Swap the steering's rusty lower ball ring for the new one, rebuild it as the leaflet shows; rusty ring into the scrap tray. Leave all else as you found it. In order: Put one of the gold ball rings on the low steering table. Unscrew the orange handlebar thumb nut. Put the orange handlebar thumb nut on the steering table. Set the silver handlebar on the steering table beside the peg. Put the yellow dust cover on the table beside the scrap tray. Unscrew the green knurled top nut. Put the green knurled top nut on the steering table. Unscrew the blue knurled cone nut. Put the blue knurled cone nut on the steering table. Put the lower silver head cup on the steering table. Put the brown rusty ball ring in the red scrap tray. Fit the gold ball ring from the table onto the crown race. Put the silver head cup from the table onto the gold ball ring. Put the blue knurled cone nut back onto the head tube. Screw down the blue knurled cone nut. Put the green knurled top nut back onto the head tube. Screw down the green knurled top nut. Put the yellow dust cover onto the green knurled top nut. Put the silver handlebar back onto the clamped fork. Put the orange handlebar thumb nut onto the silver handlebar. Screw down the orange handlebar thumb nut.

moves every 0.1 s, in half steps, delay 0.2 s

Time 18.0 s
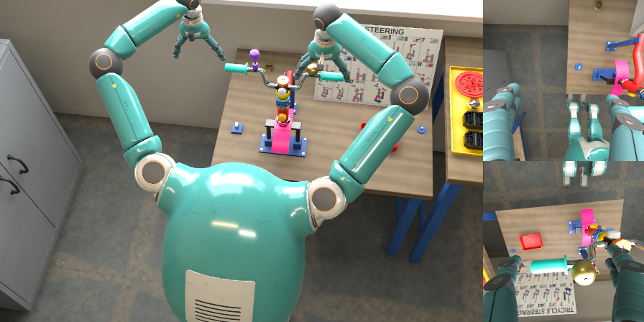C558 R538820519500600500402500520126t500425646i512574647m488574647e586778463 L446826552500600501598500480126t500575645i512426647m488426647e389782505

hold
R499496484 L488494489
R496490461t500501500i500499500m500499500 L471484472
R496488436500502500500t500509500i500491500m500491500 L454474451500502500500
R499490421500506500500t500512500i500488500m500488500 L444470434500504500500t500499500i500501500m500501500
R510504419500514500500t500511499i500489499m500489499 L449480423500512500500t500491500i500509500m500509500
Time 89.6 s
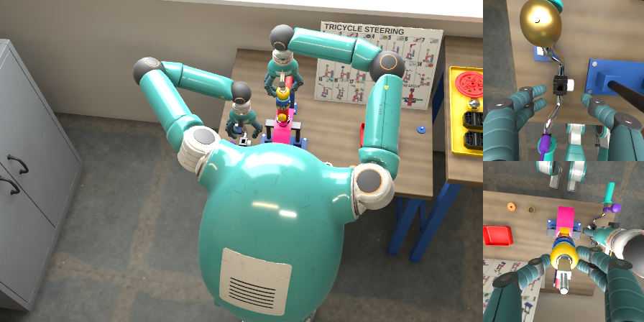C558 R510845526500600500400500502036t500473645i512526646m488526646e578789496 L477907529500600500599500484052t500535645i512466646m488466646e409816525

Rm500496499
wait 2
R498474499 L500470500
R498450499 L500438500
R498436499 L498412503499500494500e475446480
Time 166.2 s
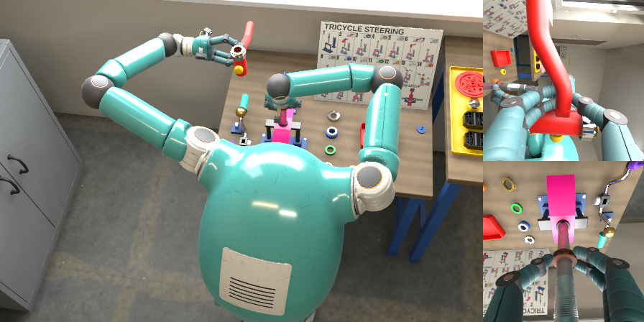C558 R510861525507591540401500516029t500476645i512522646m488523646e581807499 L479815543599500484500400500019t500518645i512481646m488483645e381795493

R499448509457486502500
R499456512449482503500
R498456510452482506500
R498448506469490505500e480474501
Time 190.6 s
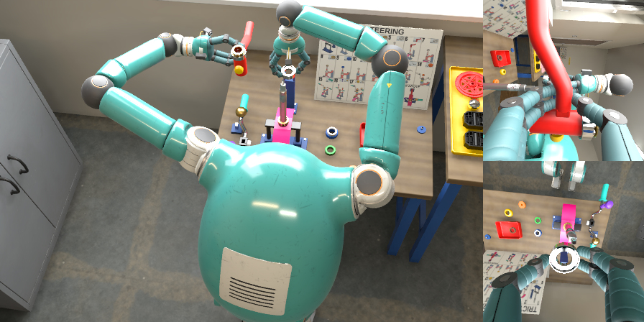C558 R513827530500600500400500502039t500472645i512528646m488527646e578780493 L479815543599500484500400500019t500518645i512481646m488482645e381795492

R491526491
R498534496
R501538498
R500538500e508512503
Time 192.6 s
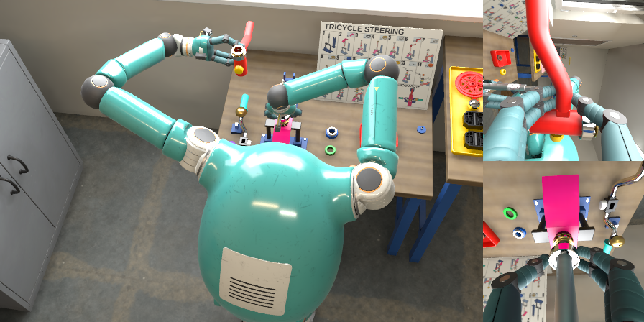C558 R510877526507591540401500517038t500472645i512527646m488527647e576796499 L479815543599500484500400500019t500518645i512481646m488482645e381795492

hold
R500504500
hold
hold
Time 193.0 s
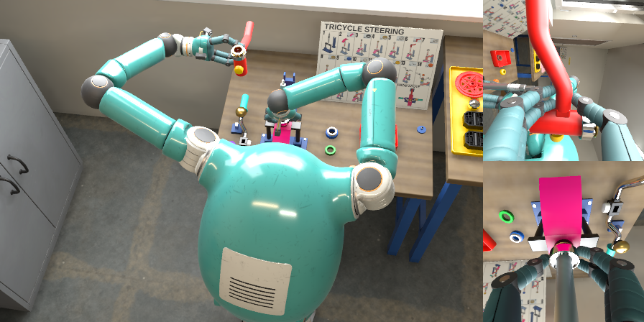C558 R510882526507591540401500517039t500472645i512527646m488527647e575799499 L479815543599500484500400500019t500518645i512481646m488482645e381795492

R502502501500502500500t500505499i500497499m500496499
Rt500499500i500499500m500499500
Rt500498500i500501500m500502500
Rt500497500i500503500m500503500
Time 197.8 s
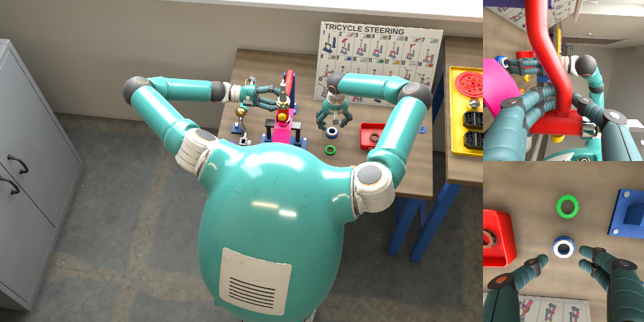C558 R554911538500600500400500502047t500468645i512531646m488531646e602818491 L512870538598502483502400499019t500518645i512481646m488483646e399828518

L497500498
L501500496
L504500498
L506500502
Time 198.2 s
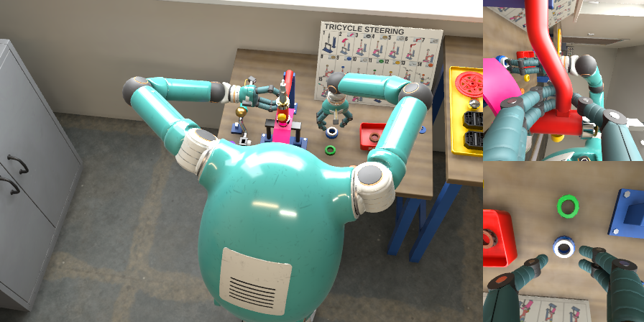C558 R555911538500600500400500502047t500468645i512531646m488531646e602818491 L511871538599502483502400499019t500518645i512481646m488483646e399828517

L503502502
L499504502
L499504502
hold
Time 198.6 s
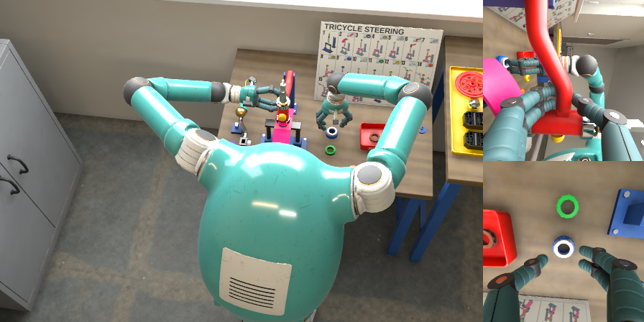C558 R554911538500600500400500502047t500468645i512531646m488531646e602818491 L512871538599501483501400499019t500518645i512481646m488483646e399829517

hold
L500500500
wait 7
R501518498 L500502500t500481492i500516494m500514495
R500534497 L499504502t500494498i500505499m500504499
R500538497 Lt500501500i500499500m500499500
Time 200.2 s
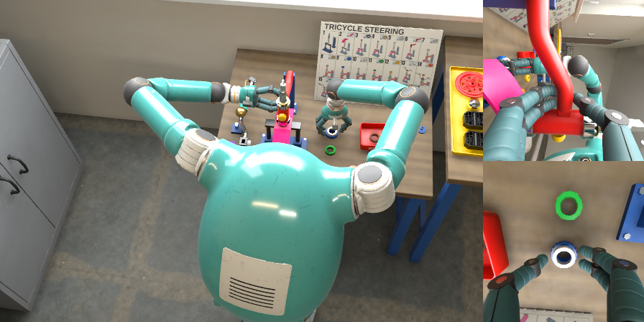C558 R554919537500600500400500502047t500468645i512531646m488531646e601823492 L511872538599502483501400499024t500522646i512480646m488481646e399829517

R500506500500502500500t500504500 Lt500509500m500493501
Rt500504500i500495500m500495500 Lt500506501i500496501m500495501
R503502500500498500500t500504500m500495500 L497500500t500502501
R503502500t500499500i500495500m500500501 L481500503m500498500
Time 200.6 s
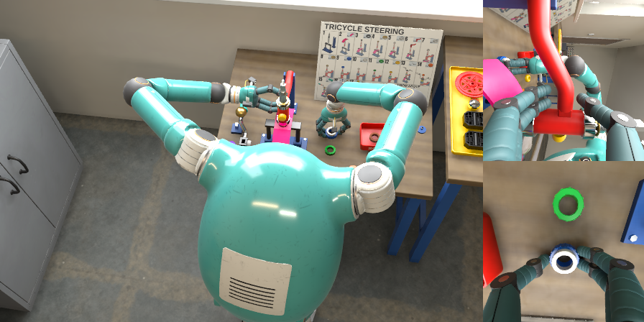C558 R554922538500600500400500503039t500471645i512528646m488527646e600825492 L511872538599502483501400499039t500530645i512473646m488473646e399829517

Rt500502500i500498500m500498500 L461500507t500499500i500499500m500499500
Rt500508498i500495499m500494499 L450498509
Rt500514496i500492497m500491497 L448500508
Rm500490497 L451500507
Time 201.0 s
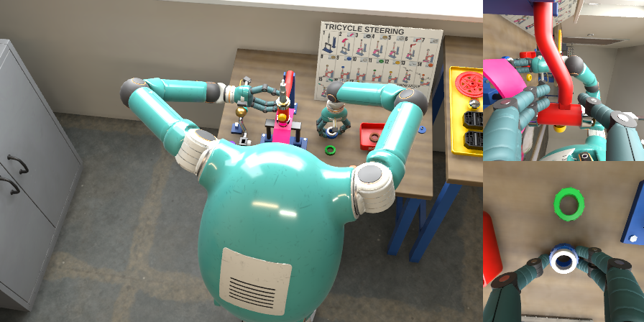C558 R554922538500600500400500502037t500472645i512526647m488526647e600825492 L506872539599502483501400499042t500530646i512471647m488471647e397828516

Rt500513496i500490497m500489497 L458500507
L475500504
hold
hold
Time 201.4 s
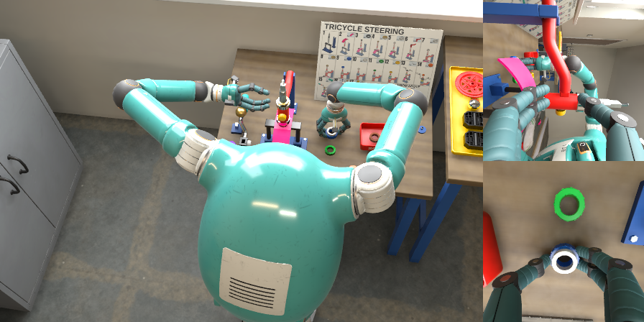C558 R554922538500600500400500502034t500474645i512525646m488525646e600825492 L496872541599502483502400499042t500530646i512471647m488471647e393825512

hold
hold
R500474500
R500444500500496500500e510458500
R494416501500480500500
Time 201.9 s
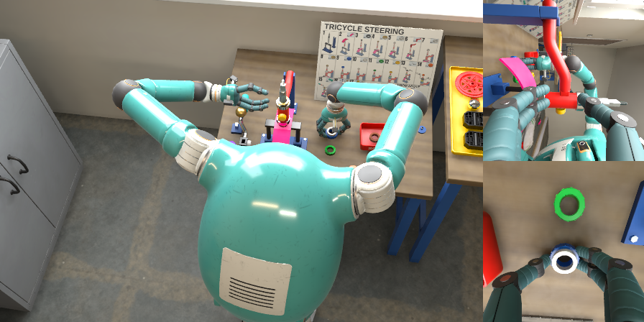C558 R554921537500600500400500502034t500474645i512525646m488525646e600825492 L495872541599502483501400499042t500530646i512471647m488471647e393825512

R492402497498464499500
R491396496500452500500
R490396498500444500500e509438491
R490396498498440499500
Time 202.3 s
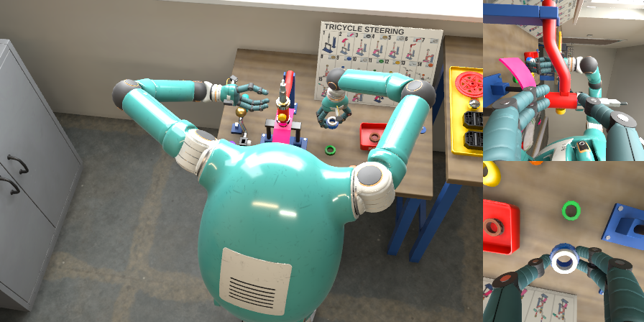C558 R554902537500600500402500483034t500474645i512525646m488525646e603814491 L495872541599501483501400499042t500530646i512471647m488471647e393825512

R490396498498440499500
R491396496499442502500
R491396496499442502500e502452490
R491398496498440499500e495448489
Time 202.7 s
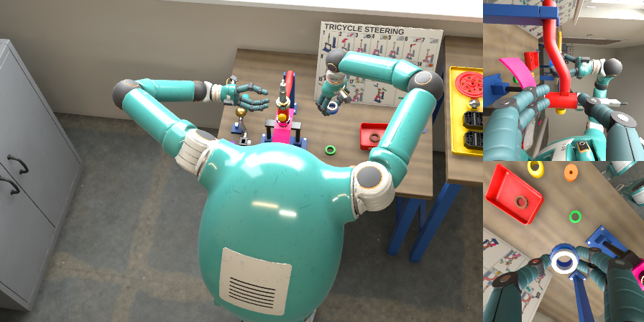C558 R551879536500600501419501441034t500474645i512525646m488525646e605802488 L495872541599501483501400499042t500530646i512471647m488471647e393825512

R488398496500440500500
R488398496500440500500
R486398495500438500500
R474406489498434499500e481462496
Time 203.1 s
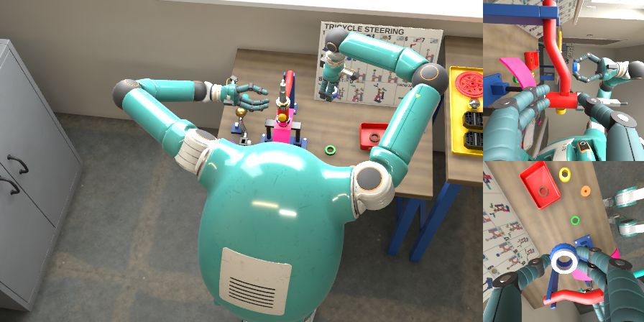C558 R549856535500600500454500411034t500474645i512525646m488525646e606791486 L495872541599501483501400499042t500530646i512471647m488471647e393824512

R458414483498430499500e469462503
R444424478500428500500e465470508
R433434473500428500500e462474510
R425452467500432500500e452480516
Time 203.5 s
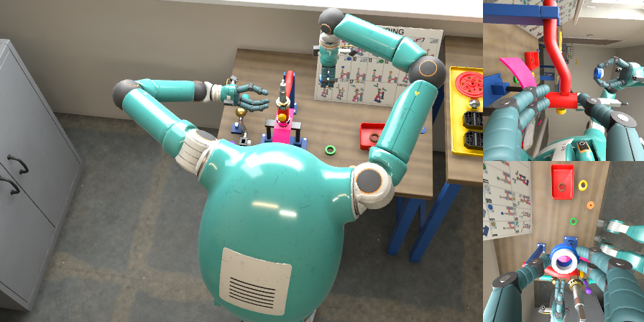C558 R542836532500600500503500400034t500474645i512525646m488525646e602783485 L495872541599502483501400499042t500530646i512471647m488471647e393825512

R415466465500438500500e446484518
R407482462500450500500e440488519
R408496460500462500500e440494519
R424504466500472500500e450498516
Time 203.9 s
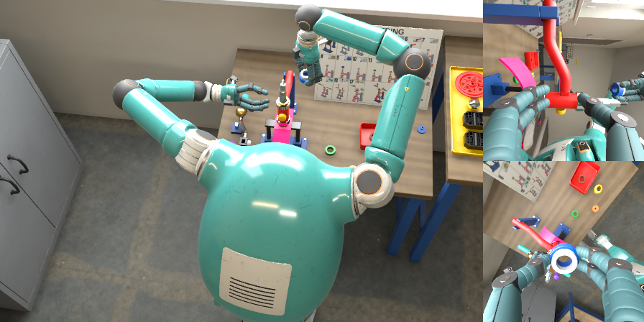C558 R525826524500600500551500414034t500474645i512525646m488525646e591778488 L495872541599502483501400499042t500530646i512471647m488471647e393825512

R446504477499482502500e462496510
R472504488499490502500e479500505
R491502496
hold
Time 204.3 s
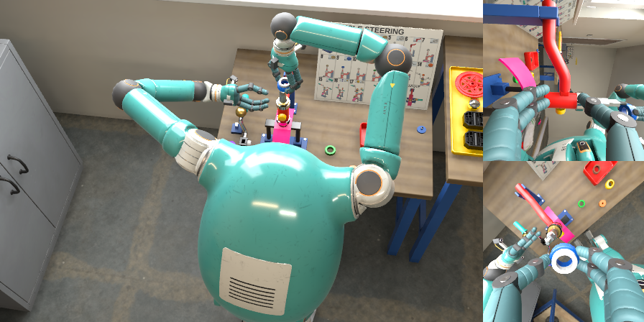C558 R510826518500600500567500425034t500474645i512525646m488525646e580777491 L495872541599501483501400499042t500530646i512471647m488471647e393825512

hold
R502500501
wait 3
R501502523
R502504543
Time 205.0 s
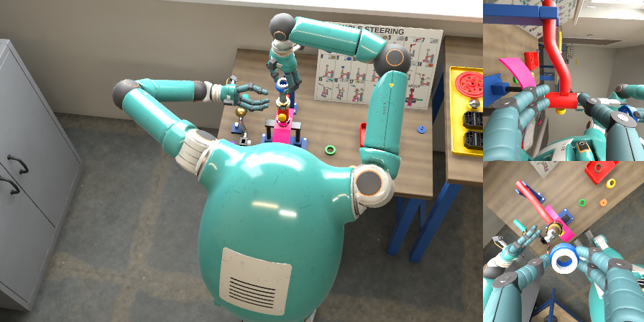C558 R509826518500600500567500426034t500474645i512525646m488525646e579777491 L495872541599502483501400499042t500530646i512471647m488471647e393825512

R503508541
R503512531
R500524517
R499536504
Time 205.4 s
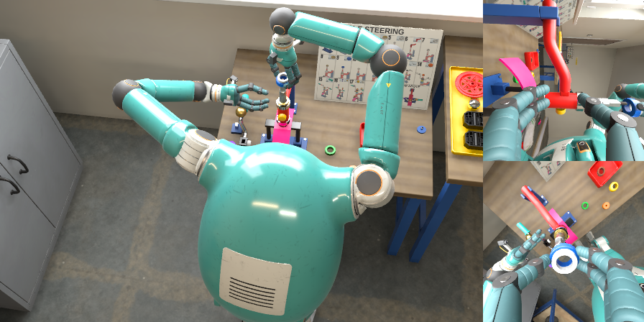C558 R510827524500600500567500426034t500474645i512525646m488525646e577779493 L495872541599502483501400499042t500530646i512471647m488471647e393825512

R500542500e507514505
R500544500e508512503
R500542500
R500544500
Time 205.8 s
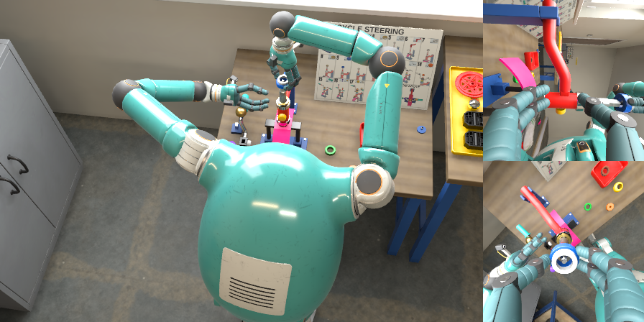C558 R510834527500600500567500426034t500474645i512525646m488525646e577783494 L495872541599502483501400499042t500530646i512471647m488471647e393825512

R500546500
R500550500
R501548498
R500540500
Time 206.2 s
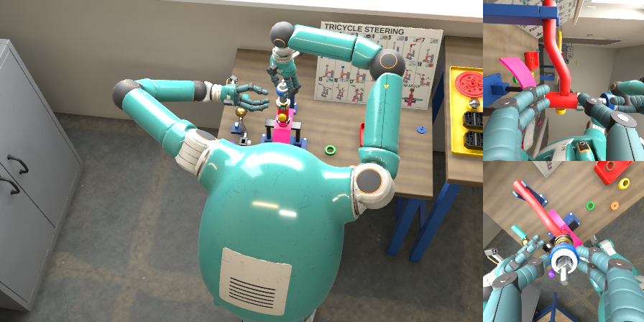C558 R510844527500600500567500426034t500474645i512525646m488525646e578788496 L495872541599501483501400499042t500530646i512471647m488471647e393825512

R500524500
hold
hold
R502500501500550500500t500515496i500488498m500488497e498484496
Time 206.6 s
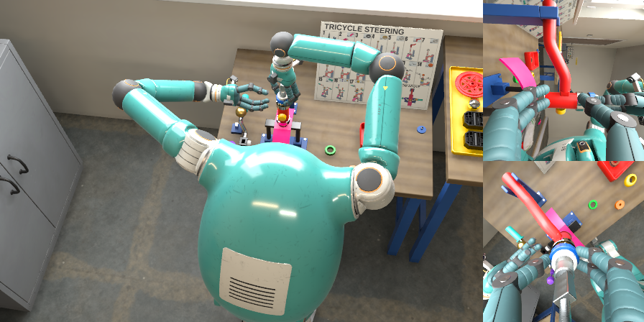C558 R509853527500600500567500426034t500473645i512525646m488525646e579792497 L495872541599502483501400499042t500530646i512471647m488471647e393825512

R502500501500600500500t500520493i500484496m500484495
R503500500500616500500t500521493e497476493
R504500501500618500500i500484495
R503500500500620500500m500484495
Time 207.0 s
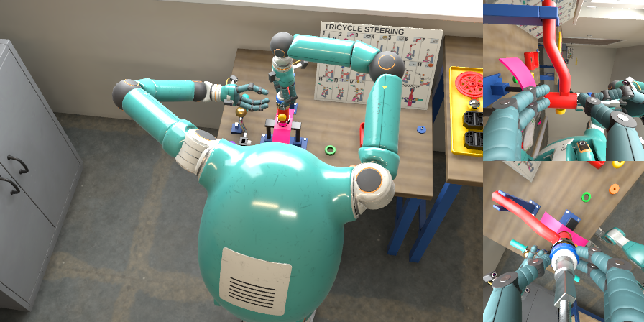C558 R510853527500600500536500407034t500474645i512525646m488524646e578790497 L495872541599501483501400499042t500530646i512471647m488471647e393825512

R503500500500618500500e497480493
R503500500500618500500
R503500500500618500500e492470490
R503500500500618500500
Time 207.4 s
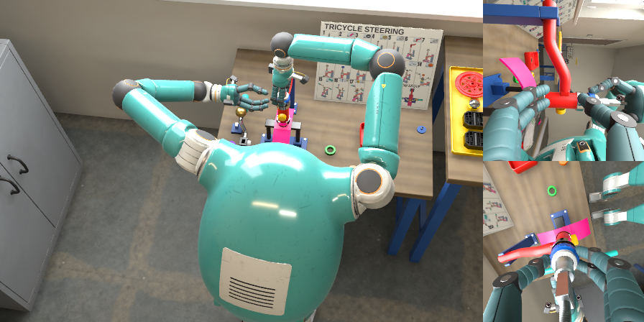C558 R510853527500600500449500414034t500474645i512525646m488524646e578786495 L495872541599502483501400499042t500530646i512471647m488471647e393825512

R501500498500618500500e492474490
R501500498500618500500
R501500498500618500500e488472489
R501500498500618500500
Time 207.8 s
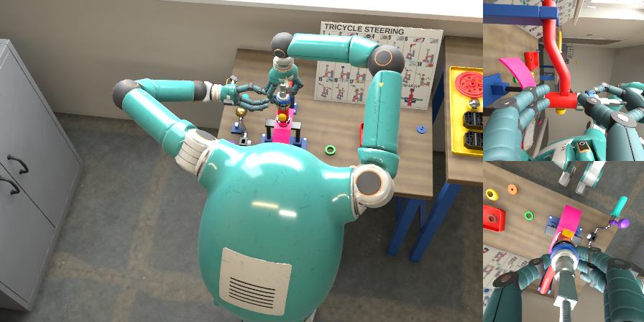C558 R510853526500600500401500486033t500474645i512525646m488524646e576780493 L495872541599501483501400499042t500530646i512471647m488471647e393825512

R500500500500618500500e483468486
R500498500500618500500
R500498500500620500500e479468485
R500500500500620500500
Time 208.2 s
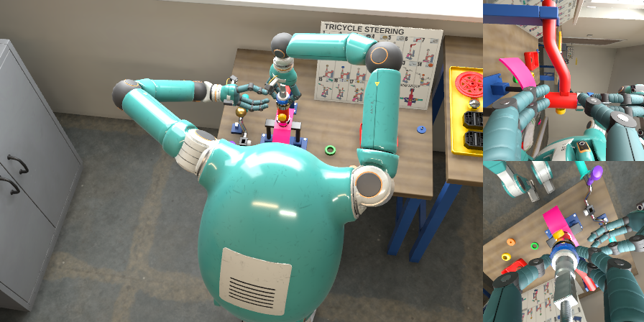C558 R510853526500600500427500569033t500474645i512525646m488524646e573774491 L495872541599501483501400499042t500530646i512471647m488471647e393825512

R500498500500618500500e475468483
R500498500500618500500
R499498502500618500500e469470481
R499498502500616500500e478480487
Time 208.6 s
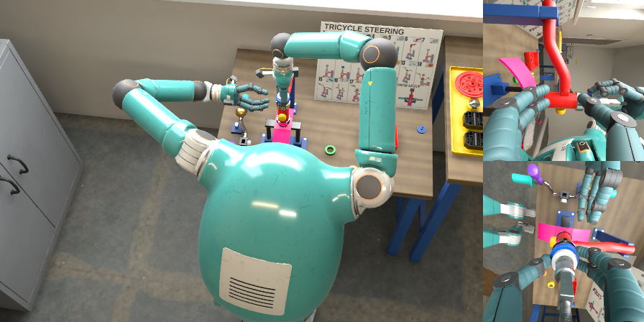C558 R510853526500600500509500600033t500474645i512525646m488524646e568767488 L495872541599501483501400499042t500530646i512471647m488471647e393825512

R500498503500614500500t500517494i500487496m500487496e490490493
R502498501500612500500t500507498i500495499m500495499e498498499
R502498501500608500500t500499500i500501500m500501500
R502498501500574500500t500499500i500502500m500502500
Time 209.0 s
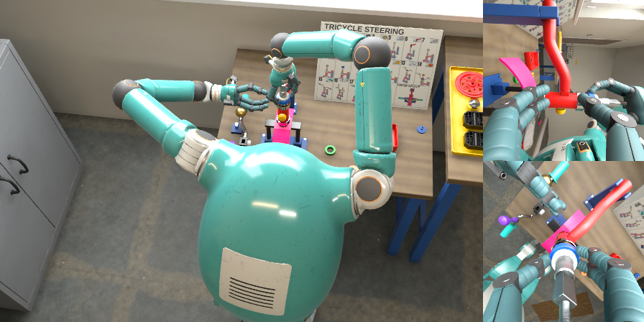C558 R509853526500600500583500556034t500474645i512525646m488524646e564763485 L495872541599501483501400499042t500530646i512471647m488471647e393825512

R500500500500526500500t500498500i500504500m500504500
R498502499500466500500m500503500e532530520
R500500500500412500500e552552534
R503500502500388500500
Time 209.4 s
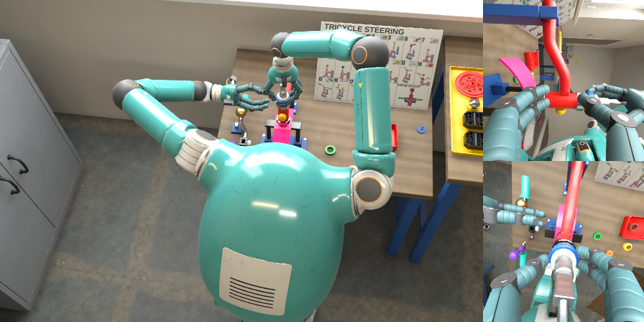C558 R510853526500600500600500506039t500471645i512527646m488526646e562762484 L495872541599501483501400499042t500530646i512471647m488471647e393825512

R502500501500384500500m500501500
R498502499500382500500e521532515
R500502500500382500500
R500500500500382500500e516528511
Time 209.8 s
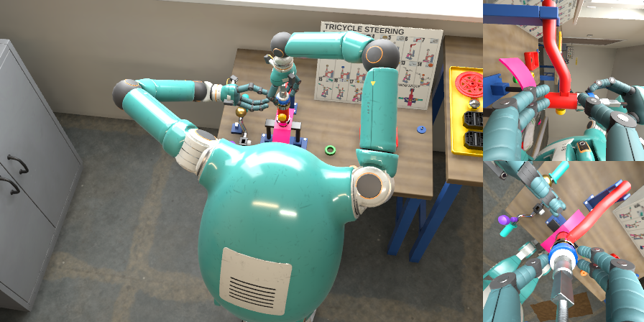C558 R510853526500600500568500573042t500469645i512529646m488528646e571772490 L496872541599502483501400499042t500530646i512471647m488471647e393825512

R500500500500382500500i500501500
R500500500500382500500e510524510
R500500500500382500500
R500500500500382500500m500501500
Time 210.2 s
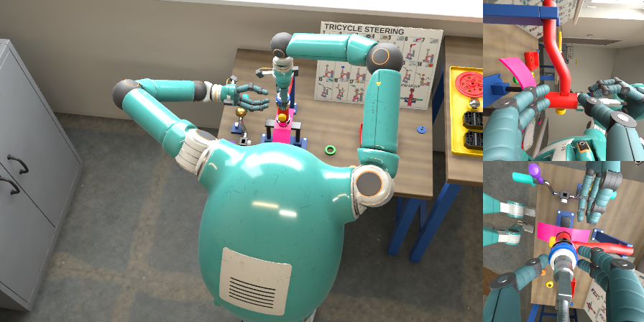C558 R510853526500600500485500599042t500470645i512529646m488529646e575778493 L495872541599502483501400499042t500530646i512471647m488471647e393825512

R500502500500382500500e507522507
R500500500500382500500
R500500500500382500500
R500500500500382500500e505520506
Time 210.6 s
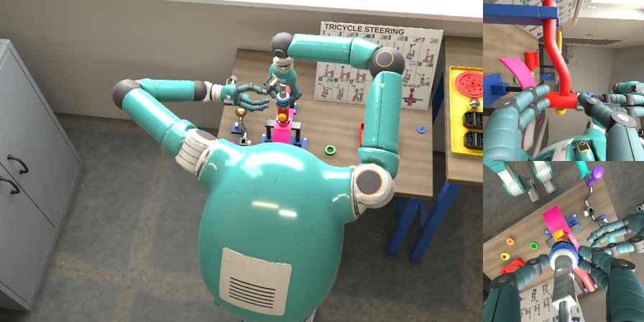C558 R510853526500600500413500550043t500470645i512530647m488529646e577784495 L496872541599502483501400499042t500530646i512471647m488471647e393825512

R500500500501382498500
R500500500501382498500
R501502498500384500500e507520505
R502500501500384500500
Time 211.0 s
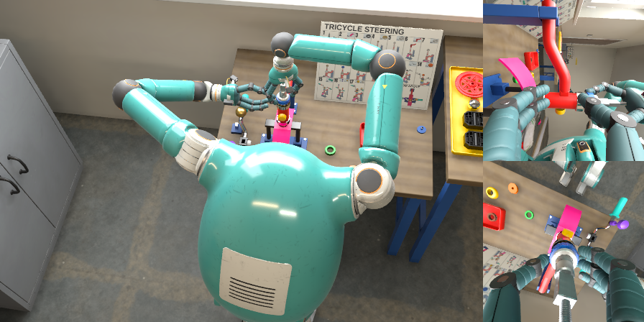C558 R510853526500600500407500463043t500470645i512530647m488530646e579789496 L496872541599501483501400499042t500530646i512471647m488471647e393824512

R500500500500382500500e502516504
R500502500500382500500
R500500500501382498500t500502500i500498500m500498500e499516504
R500500500501382498500t500505500i500495500m500495500
